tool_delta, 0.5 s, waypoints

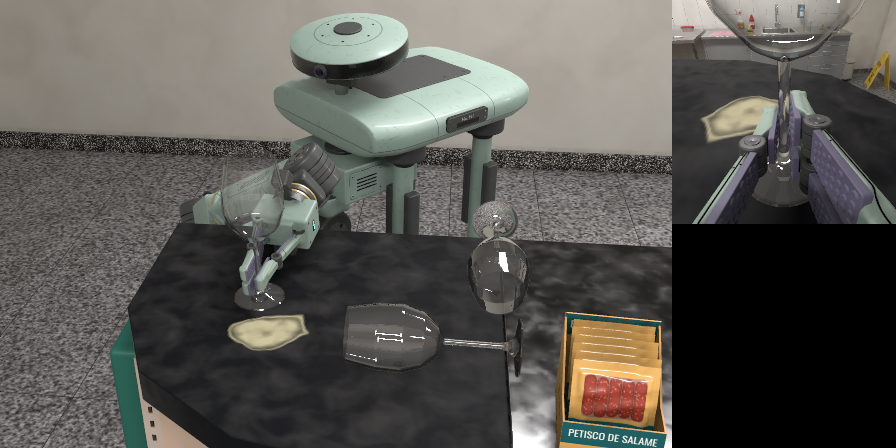R -118 621 990, -29 18 -94, -96 0 29, 7. Camera 1955, -1 48 88, 100 2 0

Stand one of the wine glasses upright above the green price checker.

R500500499500500500522
